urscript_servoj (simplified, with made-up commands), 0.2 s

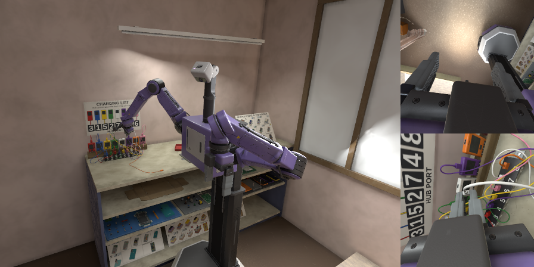R joints 154 21 -46 108 95 36 -11, 312 -708 192, -14 -71 -69, -38 68 -62, 11. L joints 70 105 144 116 37 165 124, 308 463 349, 0 0 -100, 0 -100 0, 94. Torso joints 752. Base. Camera 736 1039 753, -50 -81 -30, -86 51 4
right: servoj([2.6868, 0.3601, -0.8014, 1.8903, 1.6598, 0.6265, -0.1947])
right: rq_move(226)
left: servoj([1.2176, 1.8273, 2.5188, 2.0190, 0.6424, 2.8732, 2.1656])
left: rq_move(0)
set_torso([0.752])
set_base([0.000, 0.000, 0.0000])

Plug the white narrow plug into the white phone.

right: servoj([2.7374, 0.4328, -0.8084, 1.8419, 1.6489, 0.6127, -0.6252])
right: rq_move(255)
set_base([0.000, 0.000, -0.0001])
